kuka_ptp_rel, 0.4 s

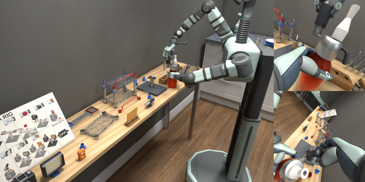R joints 148 6 -23 111 -43 -15 -49, 492 -227 257, 0 0 -100, 68 73 0, 26, tips 13 20 104, 19 58 105, 4 60 105, -10 53 102. L joints 67 -8 57 79 -35 46 -23, 450 -266 120, 13 -95 -27, -99 -14 -1, 70, tips 13 2 105, 17 -82 106, 3 -79 107, -11 -81 104. Torso joints 837. Base. Camera 428 1490 914, 16 -86 -49, -98 -18 1

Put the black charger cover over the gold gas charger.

R: PTP_REL {A1 6.58, A2 -15.16, A3 10.40, A4 12.20, A5 28.50, A6 18.73, A7 50.99}
R: GRIP(11.2)
L: PTP_REL {A1 -0.24, A2 -0.22, A3 -0.05, A4 -0.56, A5 0.11, A6 -0.23, A7 0.13}
L: GRIP(54.4)
SET_torso({t1 1.4})
